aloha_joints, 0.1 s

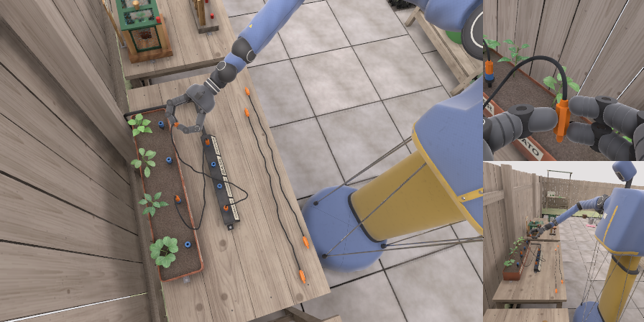R joints 19 79 -52 103 7 -3 146, 796 -554 256, 87 30 -39, 42 -87 26, 9, tips 0 -17 157, 15 14 160, -15 14 159. Torso joints 934. Base. Camera 813 -19 1170, -19 -33 -93, -92 39 5
[0.333, 1.377, -0.914, 1.792, 0.121, -0.055, 2.544, 0.06, 0.000, -0.017, 0.157, 0.015, 0.014, 0.160, -0.015, 0.014, 0.159, 0.934, 0.000, 0.000, 0.000]

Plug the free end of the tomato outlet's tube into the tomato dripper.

[0.298, 1.243, -0.935, 1.694, 0.384, 0.048, 2.599, 0.00, 0.000, 0.002, 0.145, 0.015, -0.004, 0.149, -0.015, -0.005, 0.149, 0.934, 0.000, 0.000, 0.000]
